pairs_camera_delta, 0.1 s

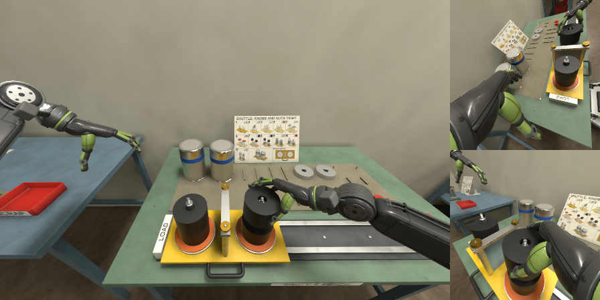R 114 167 461, -65 66 37, -37 -70 61, 96, tips 17 -8 124, 22 115 120, 3 110 123, -16 103 120, -38 83 110. L -340 29 461, 15 91 39, -77 36 -53, 96, tips 15 24 117, 22 -116 117, 4 -117 119, -12 -118 115, -28 -113 96. Base. Head 0 34. Camera 621, 0 -82 -57

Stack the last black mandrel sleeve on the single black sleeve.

R: position x=+1 y=+19 z=+13 rotation rx=+0.2 ry=+0.1 rz=-0.1 grip=-7 thumb thumb_x=-3 thumb_y=+22 thumb_z=+2 index index_x=+0 index_y=-9 index_z=+3 middle middle_x=+1 middle_y=-9 middle_z=+1 ring ring_x=+1 ring_y=-7 ring_z=+1 little little_x=+5 little_y=-7 little_z=+1 | L: position x=+0 y=+0 z=+0 thumb thumb_x=+0 thumb_y=+1 thumb_z=-1 index index_x=+0 index_y=+0 index_z=+0 middle middle_x=+0 middle_y=+0 middle_z=+0 ring ring_x=+0 ring_y=+0 ring_z=+0 little little_x=+0 little_y=-1 little_z=-1 | base forward=+0 left=+0 turn_left=+0.0 | head pan=+0.1 tilt=+0.0
